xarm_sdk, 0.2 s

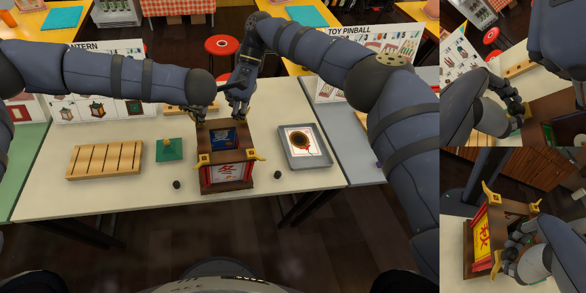R 561 -70 222, 0 0 -100, -90 43 0, 18, tips 14 31 124, 24 64 125, 6 64 125, -10 43 56, -22 42 51. L 542 59 222, 1 0 -100, -95 -32 0, 17, tips 15 -29 124, 24 -61 126, 6 -62 125, -10 -42 56, -22 -41 51. Base. Head 0 56. Camera 121 0 691, 56 0 -83, 0 -100 0
right.set_servo_cartesian([560.9, -69.7, 222.4, -180.0, -0.1, -115.2])
right.set_gripper_position(162)
right.move_thumb(14.4, 30.6, 123.7)
right.move_index(23.9, 63.7, 124.8)
right.move_middle(5.8, 64.2, 124.8)
right.move_ring(-9.9, 42.9, 55.8)
right.move_little(-21.9, 41.8, 50.7)
left.set_servo_cartesian([542.2, 59.1, 222.2, -179.8, -0.2, -71.2])
left.set_gripper_position(153)
left.move_thumb(15.0, -29.4, 124.2)
left.move_index(24.1, -61.2, 125.6)
left.move_middle(6.2, -62.2, 125.2)
left.move_ring(-10.0, -42.2, 56.1)
left.move_little(-21.6, -41.4, 51.2)
base.move(0.0, 0.0, 0.0)
head.move(-0.1, 56.1)

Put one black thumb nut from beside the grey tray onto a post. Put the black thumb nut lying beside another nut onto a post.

right.set_servo_cartesian([561.2, -69.6, 218.6, -180.0, -0.1, -115.2])
right.set_gripper_position(27)
right.move_thumb(14.6, 37.1, 122.0)
right.move_index(23.3, 60.6, 123.9)
right.move_middle(5.8, 61.1, 123.7)
right.move_ring(-10.1, 43.2, 55.7)
right.move_little(-21.2, 41.0, 51.4)
left.set_servo_cartesian([542.9, 59.3, 219.5, -179.8, -0.2, -71.2])
left.set_gripper_position(20)
left.move_thumb(16.0, -42.1, 121.0)
left.move_index(22.6, -53.7, 123.4)
left.move_middle(5.7, -57.0, 122.5)
left.move_ring(-10.6, -41.7, 56.5)
left.move_little(-20.8, -40.6, 51.8)
